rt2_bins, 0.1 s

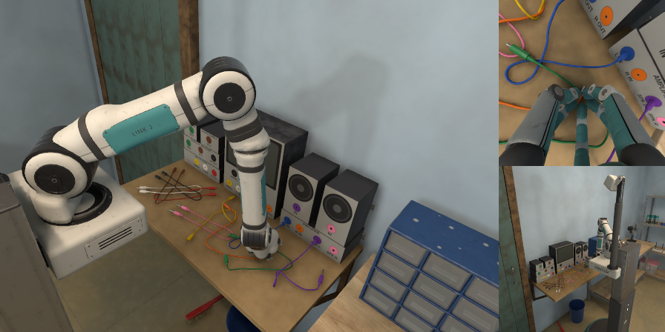R 531 -180 42, 57 26 -78, 18 -96 -19, 15, tips 0 -16 147, 15 -5 146, 9 13 146, -9 13 147, -15 -5 146. Base. Camera -96 -623 853, 63 55 -55, 69 -72 7

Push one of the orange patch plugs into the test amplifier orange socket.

0 129 128 125 128 127 129 230 128 128 128 128 128 128 128 128 128 128 128 128 128 128 128 128 128 128
